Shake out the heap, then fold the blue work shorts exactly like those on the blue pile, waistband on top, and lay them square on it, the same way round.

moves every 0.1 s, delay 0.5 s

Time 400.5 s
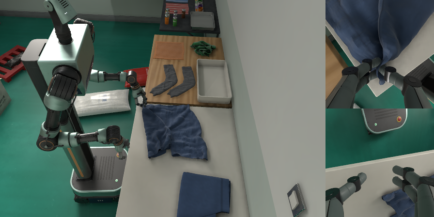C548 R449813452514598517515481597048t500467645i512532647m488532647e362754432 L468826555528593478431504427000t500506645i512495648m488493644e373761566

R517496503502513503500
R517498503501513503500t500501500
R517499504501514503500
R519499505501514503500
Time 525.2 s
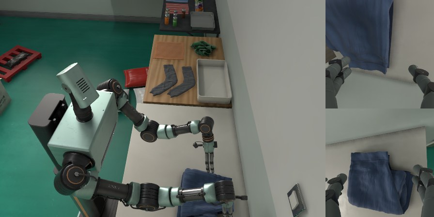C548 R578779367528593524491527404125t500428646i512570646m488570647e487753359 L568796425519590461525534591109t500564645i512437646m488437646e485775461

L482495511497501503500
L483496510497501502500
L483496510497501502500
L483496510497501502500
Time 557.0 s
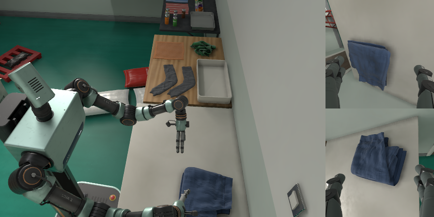C548 R532771353549578539507541409126t500424645i512574646m488574647e435765342 L530784445507585448522549584126t500575646i512426646m488426647e454768482

R500506508498501504500t500510500i500489500m500489500 L501501490504499500500t500491500i500511500m500511500
R500506508498501504500t500507500i500488500m500489500 L501502490504499499500t500493500i500511500m500511500
R500507508498501504500t500506500i500488500m500489500 L501503490503499499500t500494500i500511500m500511500
R499508509497501504500t500505500i500488500m500489500 L501503490503499500500t500494500i500511500m500511500
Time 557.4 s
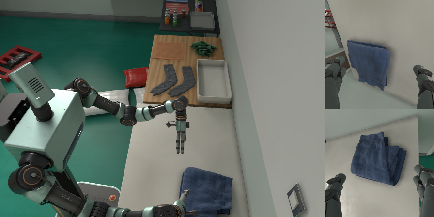C548 R532772353548579538506540409125t500428646i512570647m488571647e436765343 L530784444507586449522548585125t500572646i512429647m488429647e454768482

R499509509497501504500t500506500i500488500m500489500 L501503490504499500500t500494500i500511500m500511500
R500509509497501504500t500507500i500488500m500489500 L501504489504500500500t500493500i500511500m500511500
R500510509497502505500t500508500i500488500m500489500 L502504488504500499500t500492500i500512500m500511500
R500511510497502505500t500509500i500488500m500489500 L502505488505499499500t500491500i500512500m500511500
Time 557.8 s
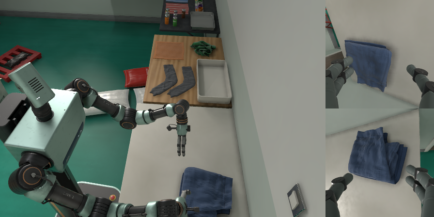C548 R533775357544583535503538408097t500441646i512555647m488556647e437764347 L531785439507588454522544587098t500560646i512444647m488444647e455767476

R500511510497501505500t500509500i500495500m500488500 L502506488505499500500t500491500i500512500m500512500
R500511510497501505500t500509500i500495500m500495500 L502507488505499500500t500491500i500505500m500505500
R500512511496502505500t500509500i500497500m500495500 L502508487505499499500t500492500i500505500m500506500
R500513511496502505500t500511500 L502508487505499499500t500489500
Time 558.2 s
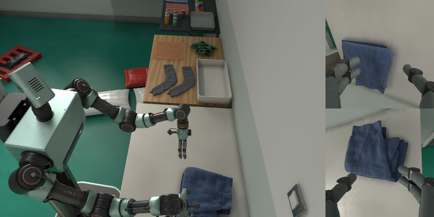C548 R533780360539587531499534406077t500448646i512541647m488543647e439763352 L532787435508591459521539590078t500552646i512457647m488457647e455766471

R500513510496502505500t500503499i500496499m500495499 L502507487505500500500t500497499i500504499m500504499
R500514510497501506500t500513497i500488497m500487497 L503508487505500500500t500487497i500511497m500512497
R500514510497501505500t500503499i500498499m500498499 L503509488504499499500t500497499i500502499m500502499
R500513509496501504500t500513498i500493499m500493499 L502509488504499499500t500487498i500507499m500507499
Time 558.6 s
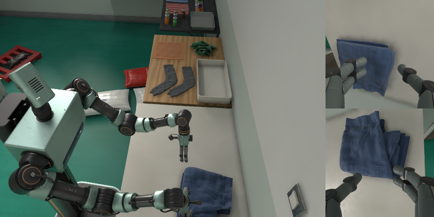C548 R533785365532591526494529405057t500458646i512532647m488533647e440762357 L534791430508594466520532593057t500542646i512468647m488467647e455765464

R500513509496501503500t500498501i500506501m500506501 L502508489504499499500t500501501i500494501m500494501
R500513509497501503500i500505501m500505501 L502509489504499499500i500495501m500495501
R499513508497501503500 L502510490504500500500
R499513508497500502500i500503501 L502511490504500500500
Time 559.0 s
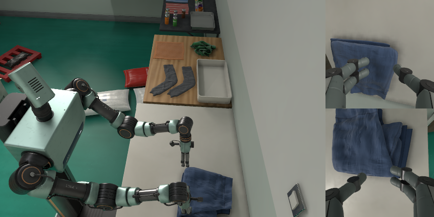C548 R534792369525595521490524403039t500469644i512525645m488525646e442759362 L535795424509596473520525595039t500531645i512475645m488475646e456763458

R499512507497500502500 L502511492504499499500
R499512507498501502500 L502510492503499499500
R499511507498501502500 L502510492503500500500
R499511506497500502500 L502510493503500500500
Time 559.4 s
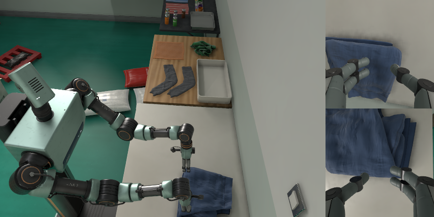C548 R534798373520597515488518402041t500470645i512528646m488528646e443757365 L537799420510597479518519596040t500530645i512472646m488472646e456761453

R499510506497500502500 L501510493503499499500
R499511506498501502500 L501510493503499499500
R499509504498501501500 L501508494
R498505502 L500504497501500500500
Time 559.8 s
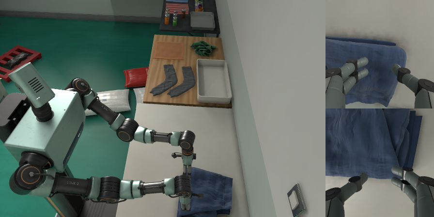C548 R534804376517598511486514402044t500469645i512530647m488529646e444755367 L538804416510598484518514597043t500531645i512470646m488470646e456758449

R498501501500500500500 L498501500501500500500
hold
R498498500
hold
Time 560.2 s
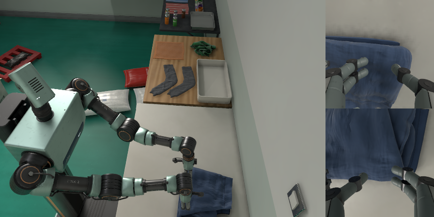C548 R534809378514599507485509402044t500469645i512530647m488530646e446752369 L540809413511599488517510598043t500531645i512470646m488470646e458754447

L499499500
R498500500 L499500500
R498502500 L499502500
R498504500 L498504501
R498505500 L498504501
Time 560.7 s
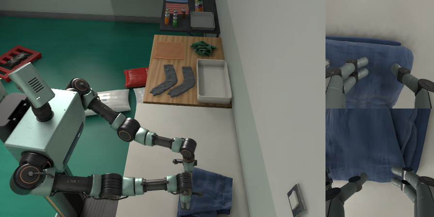C548 R534810378514599507485509402044t500469645i512530647m488530646e446751369 L540810413510599489517509598043t500531645i512470646m488470646e458753446

R498504500 L498505501
R498504500 L498504500
R498504500 L498504500
R498504500 L498505500
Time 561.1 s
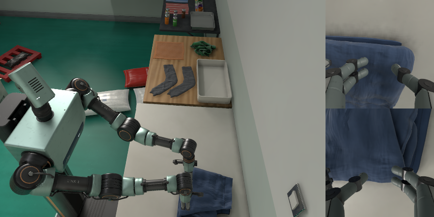C548 R534811378514599507485509402044t500469645i512530647m488530646e446751369 L540811412511599489517509598043t500531645i512470646m488470646e459753446

R498504500 L498505501
R498504500 L498504501
R498504500 L498504501
R498504500 L498504500
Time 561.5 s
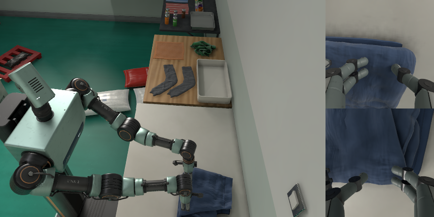C548 R534814378514599507485509402044t500469645i512530647m488530646e446751369 L540814412511599489517509598043t500531645i512470646m488470646e459753447

R497504500 L498504500
R497504500 L498504500
R498504500 L498504501
R498504500 L498504501
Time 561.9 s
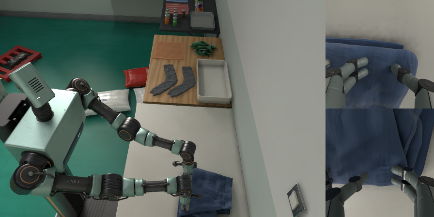C548 R534816379514599507485509402044t500469645i512530647m488530646e446751369 L540816412510599489517509598043t500531645i512470646m488470646e459753447

R497505500 L498505501
R497505500500500501500 L498505501
hold
Lt500501500
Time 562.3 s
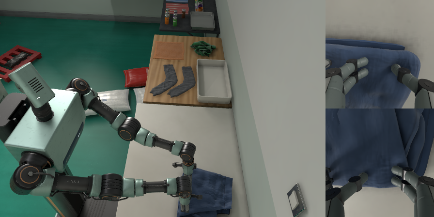C548 R534819379514599507485509402044t500469645i512530647m488530646e447751369 L540819412510599489517509598043t500531645i512470646m488470646e459752447

hold
Rt500500501
hold
Rm500501501
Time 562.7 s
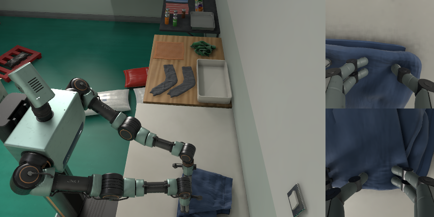C548 R534821379513599507485509402044t500469645i512530647m488529646e448749368 L540821412511599489517509598043t500531645i512470646m488470646e460752447

R497499499 L498500499i500500501
R497499498 L497500498
R496500497m500501500 L497499498t500501501
R496500496t500501500 L497499497
R496499496m500502500 L496499497i500499500
R496499496t500501499 L496499496
R496499496 L496500496
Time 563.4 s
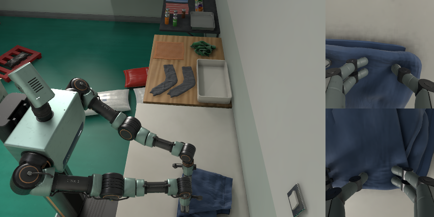C548 R534821378513599507485509402044t500469646i512530647m488530647e448748368 L540821412510599489517509598043t500531645i512470646m488470646e460751447

R496499496 L496500496
R497499496 L496499496
R497499496 L496499496
R497499497 L496499496t500499499i500498500
